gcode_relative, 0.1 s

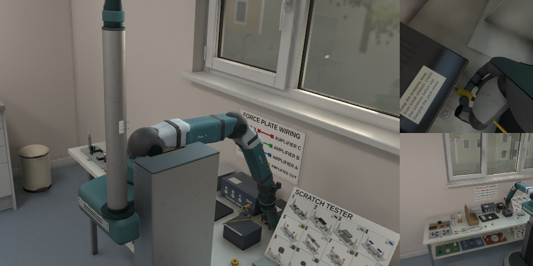R 14 -616 32, 56 -33 -76, -79 4 -61, 2, tips 17 34 106, 18 57 107, 6 45 63. Base. Camera -869 639 1012, 69 -63 -36, -66 -75 6

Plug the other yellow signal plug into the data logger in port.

G91 G1 X0.0 Y0.0 Z0.0 A0.0 B0.0 C0.0 S0.0
